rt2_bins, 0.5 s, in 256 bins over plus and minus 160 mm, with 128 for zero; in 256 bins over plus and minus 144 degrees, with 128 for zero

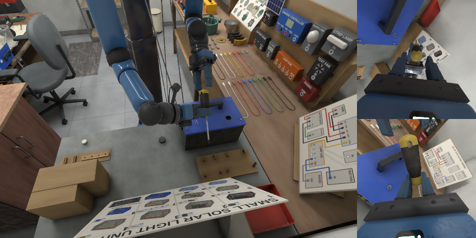R 509 -67 237, 19 89 -41, 68 18 71, 26. L 435 -20 297, 71 -41 -57, 68 19 71, 50. Base. Camera 811 -401 726, -53 37 -76, 58 81 -1

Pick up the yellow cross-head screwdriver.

0 128 128 128 128 128 128 255 135 123 123 128 128 128 120 128 128 128
